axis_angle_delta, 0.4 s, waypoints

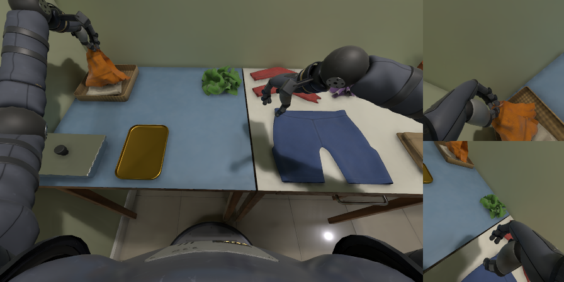R 499 -191 123, 0 0 -100, 91 42 0, 40, tips 15 19 124, 23 74 125, 6 74 125, -10 40 66, -21 39 59. L 759 437 165, 19 10 -98, -98 6 -18, 0, tips 16 -42 122, 23 -55 124, 6 -54 124, -10 -43 56, -22 -42 51. Base. Head 0 57. Camera 120 0 515, 54 0 -84, 0 -100 0

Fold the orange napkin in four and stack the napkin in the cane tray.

right position: 0.0 0.0 0.0; gripper: 4.0; thumb: 0.0 0.0 0.0; index: 0.0 0.0 0.0; middle: 0.0 0.0 0.0; ring: 0.0 0.0 0.0; little: 0.0 0.0 0.0
left position: -1.1 0.7 5.1; rotation: -0.58 -0.52 -0.63 7.3; thumb: 0.0 -0.2 0.0; index: -0.1 0.1 0.0; middle: 0.0 0.1 0.0; ring: 0.0 0.0 0.0; little: 0.1 0.1 0.1
base: 0.0 0.0 0.0
